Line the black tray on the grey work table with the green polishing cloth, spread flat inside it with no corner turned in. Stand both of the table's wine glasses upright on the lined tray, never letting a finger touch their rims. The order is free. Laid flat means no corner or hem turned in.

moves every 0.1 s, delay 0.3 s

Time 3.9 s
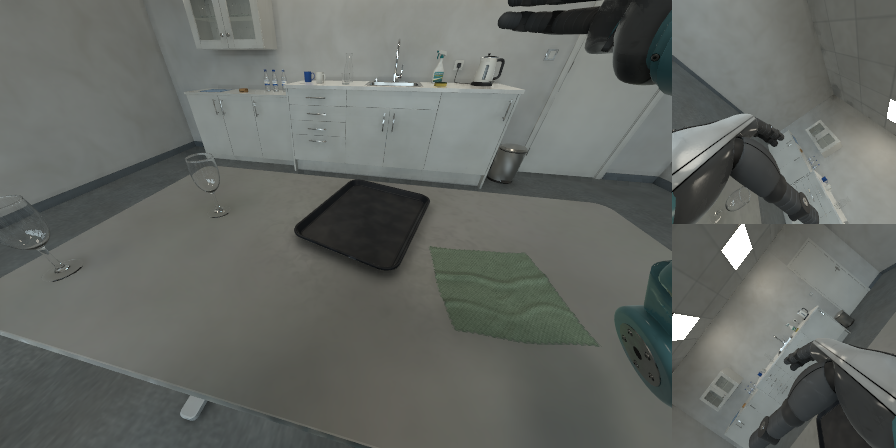C536 R538488318433488573573502568096t515488623i521606624m504606625e589556272 L434471313532487594594493467096t515512623i521394624m504394625e380497236

hold
R508502499499501499500
R520504499497503497500
R534506498495505496500
R545508497493506495500
R551509496492507494500e532498481
R552509497491507493500e533497478
R552509497491507493500e530497477
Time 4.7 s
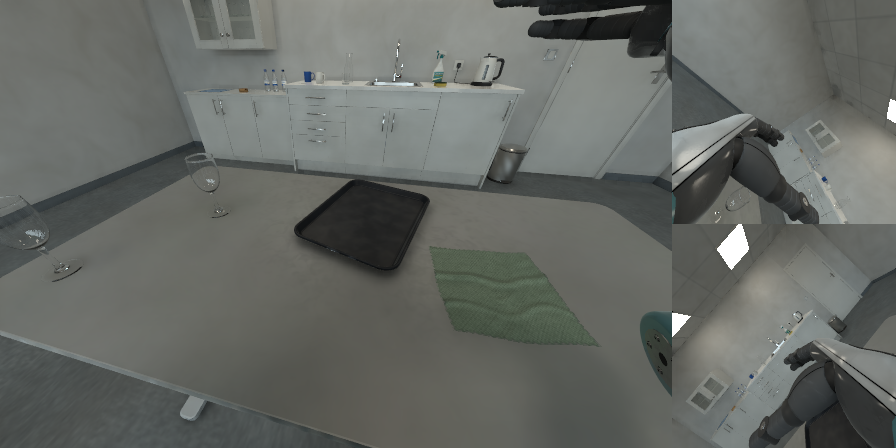C536 R551491317437497578578503563096t515488623i521606624m504606625e597556268 L434471313532487594594493467096t515512623i521394624m504394625e380497236

R552509496491508493500
R552510497492508494500
R550509497492507494500
R543508497493506494500
R533506498495505495500
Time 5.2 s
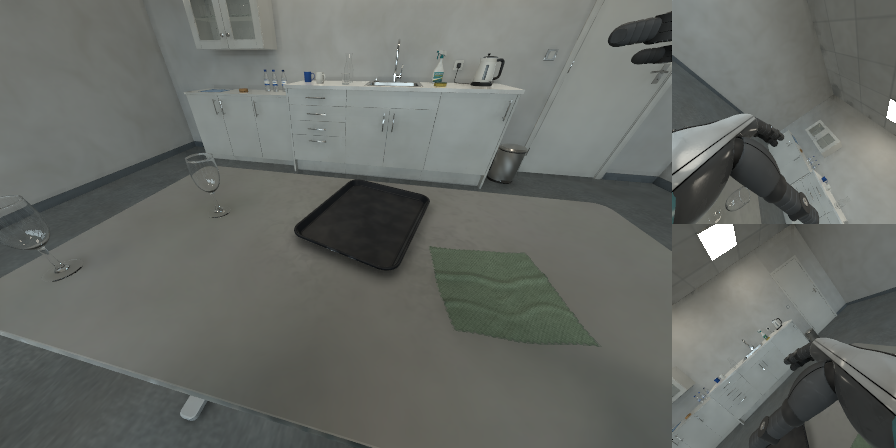C536 R579497315449517584586502552096t515488623i521606624m504606625e612555256 L434471313532487594594493467096t515512623i521394624m504394625e380497236

R520504499497504498500
hold
R501500500
hold
hold
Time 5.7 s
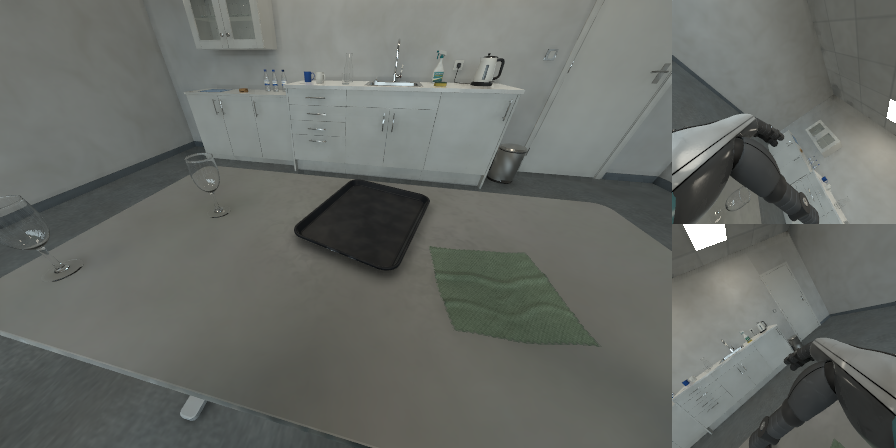C536 R595500314456526586589500545096t515488623i521606624m504606625e617555250 L434471313532487594594493467096t515512623i521394624m504394625e380497236

Lm500502500
Li498500500m500519499
Li496500500m500544485
Li495500500m501555462
Lm502542456
Li498500500m502519468
Lm501505486
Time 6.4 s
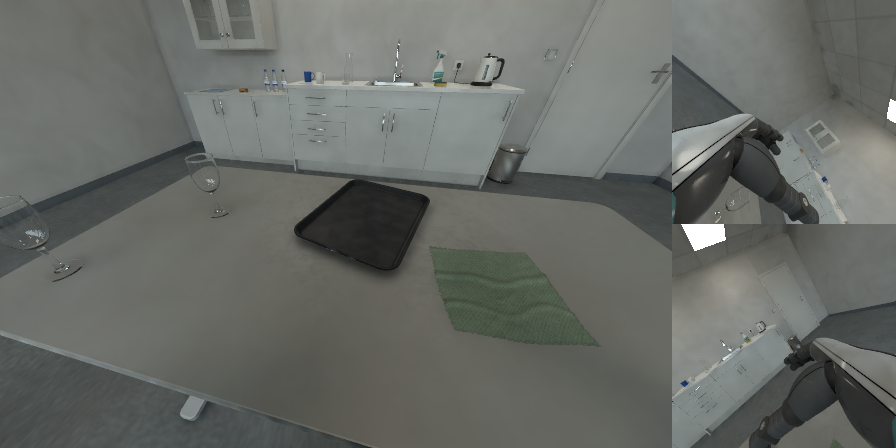C536 R595500314457526586589500545096t515488623i521606624m504606625e617555249 L434471313532487594594493467081t515512623i518394624m504438610e380497236

Lm500501493
Lm500500495
Lm500500497
L499502502499501497500
L496506505497503492500e496506501
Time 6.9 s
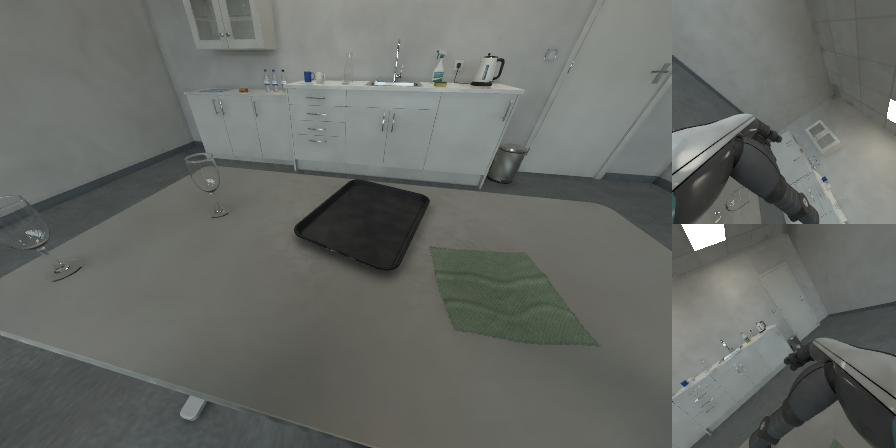C536 R595500314457526586589500545096t515488623i521606624m504606625e617555249 L434471313532487594594493467072t515512623i516395624m506457576e380497236

L494510509496506487500e492511501
L493514512494508482500e490515502
L494517514492510476500e488519503
L495520516491513470500e487524505
L497522517490515464500e486529507
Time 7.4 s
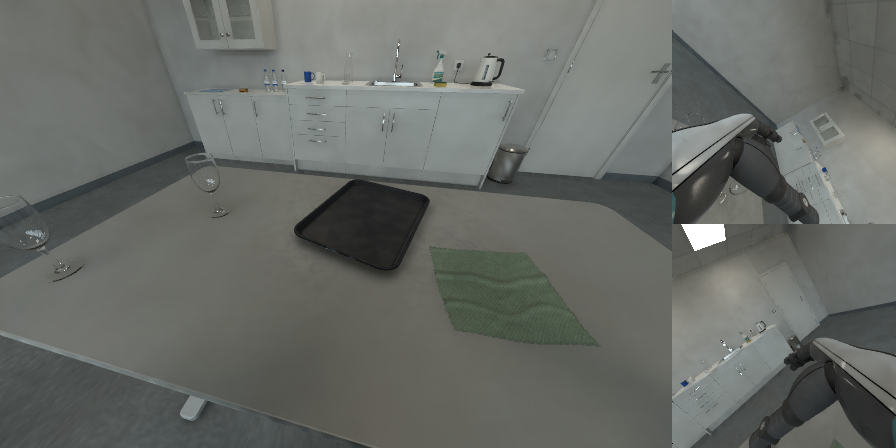C536 R595500314457526586589500545096t515488623i521606624m504606625e617555250 L433475316537486592589475461072t515512623i516395624m506456575e377501237

L502523517488517458500e486532510
L508522518486519452500e487536514
L513518517485521447500e489539518
L518512515483523442500e492542522
L522505514480525437500e496544527
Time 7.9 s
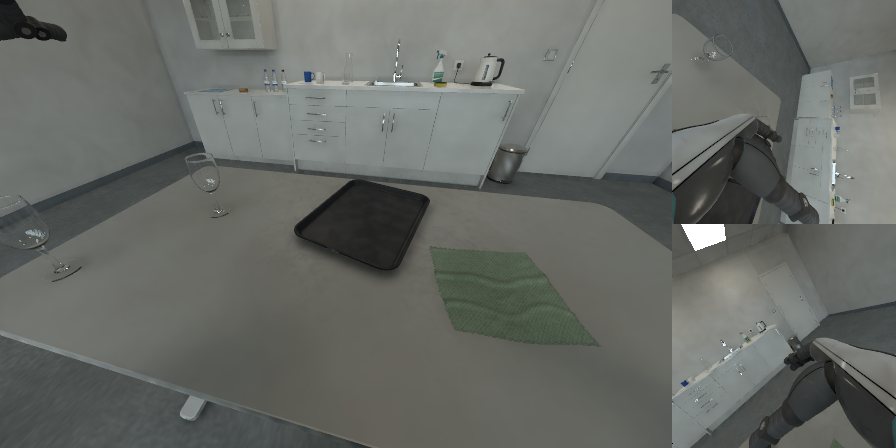C536 R595500314457526586589500545096t515488623i521606624m504606625e617555250 L433485324548476584545424453072t515512623i516395624m506456575e371513240

L525498514476526434500e501543532
L526490514473528431500e507542538
L526484516469530430500
L526480521465533431500e521536547
L527478527460535433500e529530551
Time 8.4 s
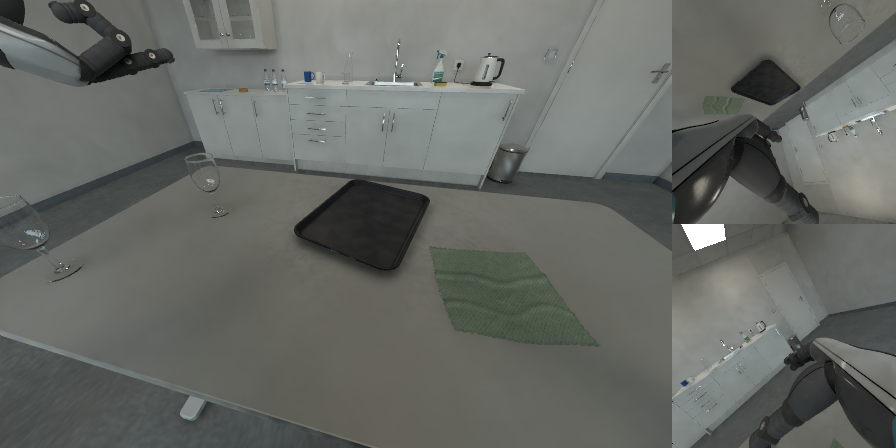C536 R595500314457526586589500545096t515488623i521606624m504606625e618556250 L445487332539451578423437499072t515512623i516395624m506456575e369539257

L531481532456537436500e536524552
L539487538453537440500
L550494543450537445500
L563502542448536451500
L577512539446533459500
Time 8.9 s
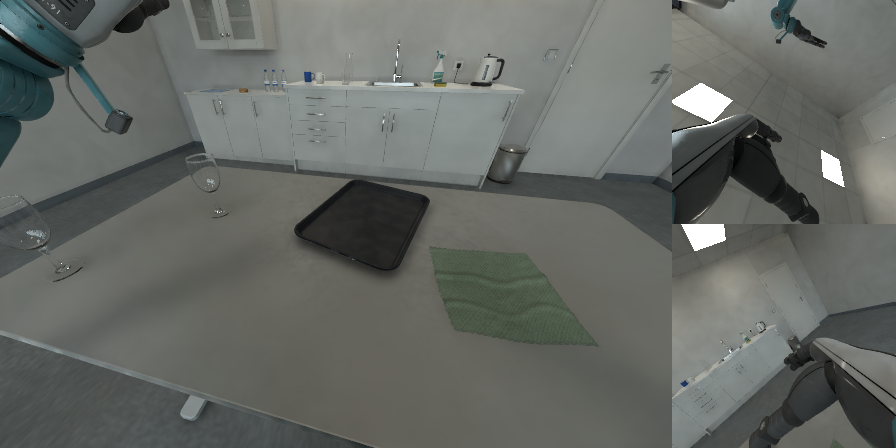C536 R595500314457527586589500545096t515488623i521606624m504606625e618556249 L461478348542472586442565549072t515512623i516395624m506456575e385552283

L589522531445529466500e558485536
L598532521445524474500e559479530
L601540509447518481500e560475523
L598547497450512488500e559471516
L589554488453506494500e556469509
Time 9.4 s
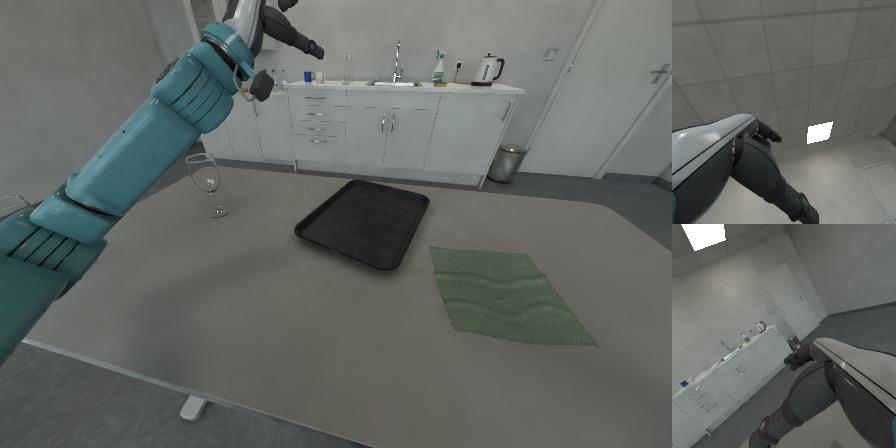C536 R595500314457527586590500545096t515488623i521606624m504606625e617555249 L504487365580507560516593468072t515512623i516395624m506456575e415547304

L572560484456498499500e551469503
L553562483460492503500e546472499
L535560483465488506500e539472495
L521556483470485509500e536476493
L510548482476484510500e532477491
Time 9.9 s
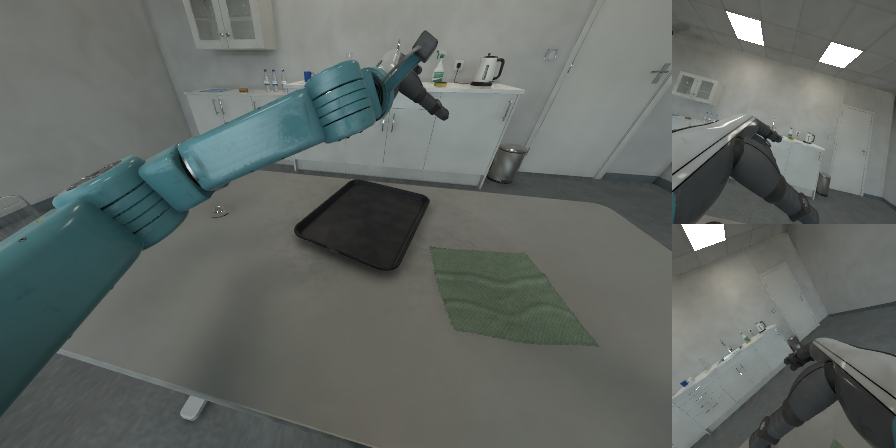C536 R595500314457526586589500545096t515488623i521606624m504606625e617555250 L547517358585538536523535409072t515512623i516395624m506456575e444533308

L503541483481483510500e528480490
L497533485486484510500e525483490
L494526486489485509500e521488491
L493520488492487508500e518490492
L493515490494489507500e515492493
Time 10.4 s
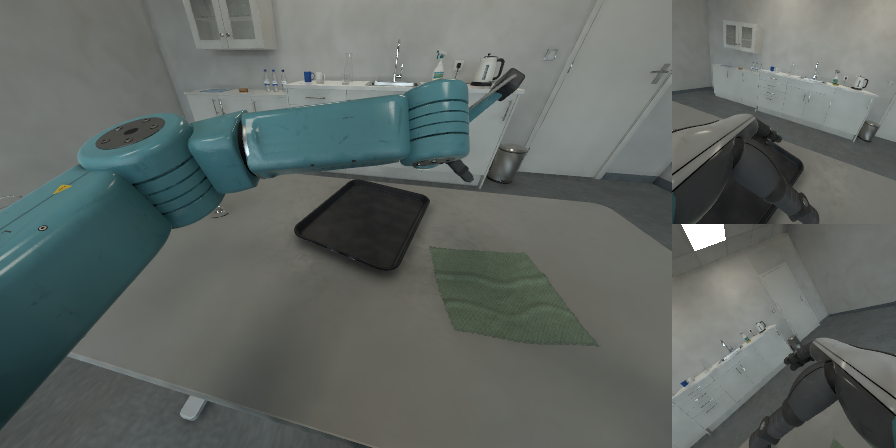C536 R595500314457526586589500545096t515488623i521606624m504606625e617555250 L552543350566565537547503412072t515512623i516395624m506456575e460522303

L494509494496492505500e510495495
L496505496498495503500e506495496
hold
hold
hold
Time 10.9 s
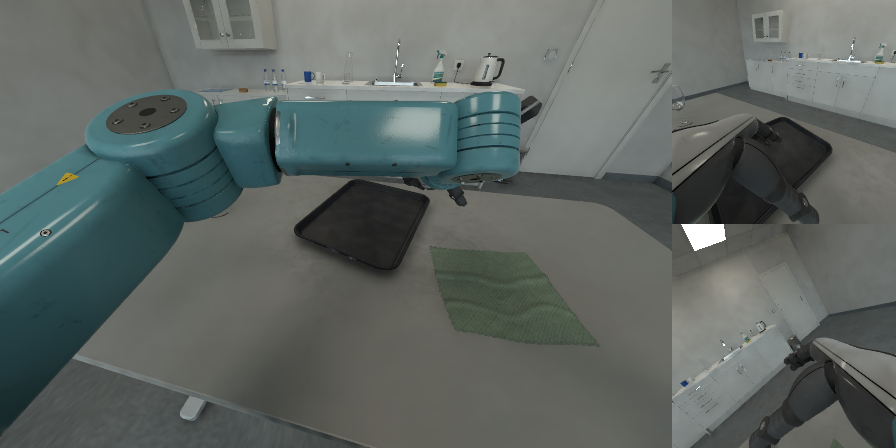C536 R595500314457526586589500545096t515488623i521606624m504606625e618555250 L548550345552575541562500421072t515512623i516395624m506456575e466518300

hold
L505507495499500501500t500496501i500503501e505510501
L510516489498500503500t500491501i499509501e513516500
L516524484497500504500t500489501i500511501
L519528481496500505500t500489500i500507500
L520530480495500505500t500495500i500506500
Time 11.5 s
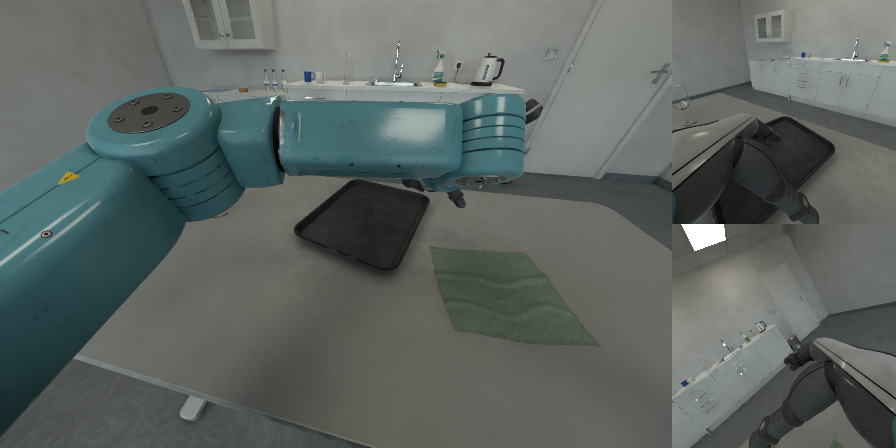C536 R595500314457526586589500545096t515488623i521606624m504606625e618555250 L549552344551576540562500422069t515510624i516396624m506456575e469521300

L519529481496500505500i500503500
L515523485497500504500t500494501i500509501m500500499
L510516489498500503500t500498500i500502500m500500499
L505508494m501500500
L502503498m500500501
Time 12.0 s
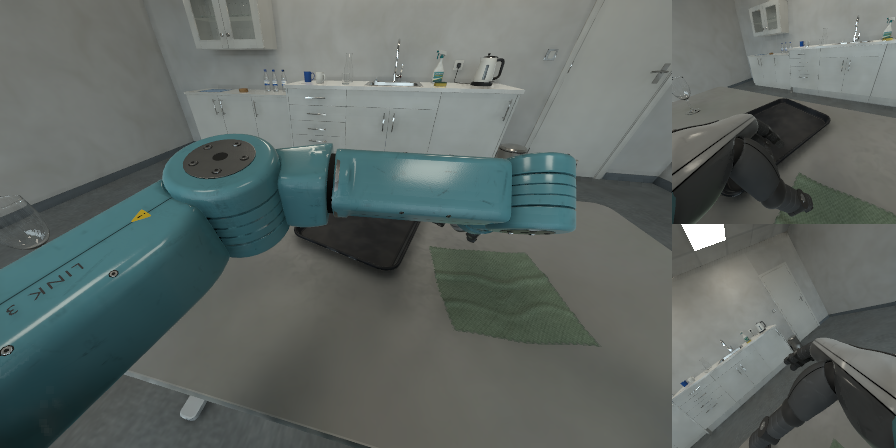C536 R595500314457527586589500545096t515488623i521606624m504606625e617555249 L558567334544583535562500422051t515499624i515409625m506456575e481529295

hold
hold
L504509502
L508518504500500499500e506518498
L510524505501500499500e508524497
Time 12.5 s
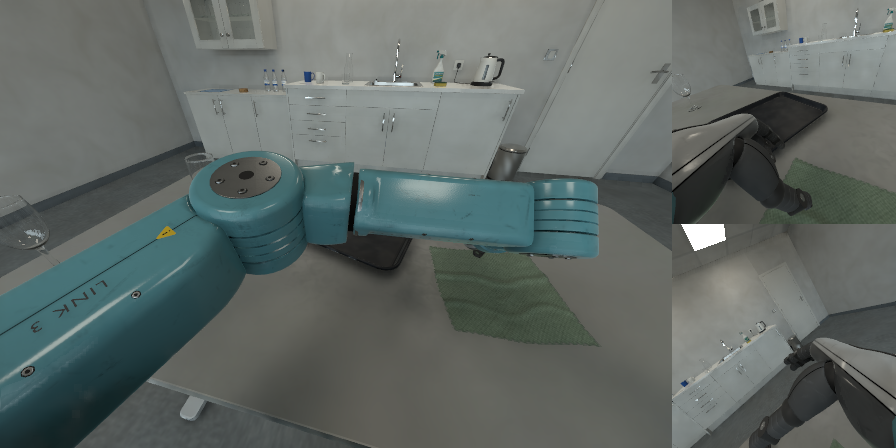C536 R595500314457526586589500545096t515488623i521606624m504606625e618555249 L560570332542584534562500422049t516497624i515410625m506456575e483530294

L510525504501500499500e508526496
L509524504501500499500e507523495
L507520503501500498500e505519496
L504513502e502514498
L502509500e501511499
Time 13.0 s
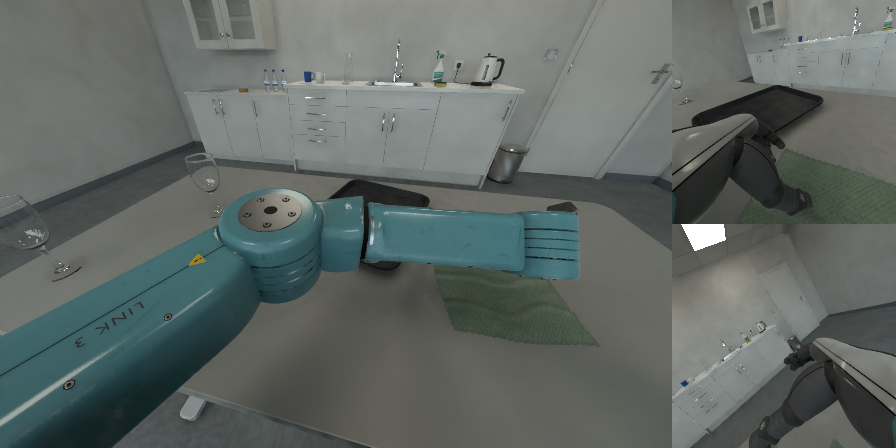C536 R595500314457527586589500545096t515488623i521606624m504606625e617555249 L565582334543583534562500422049t515497624i515410625m506456575e487541292

L500507500
L500507500
L500507500t498500500
hold
Li498500500
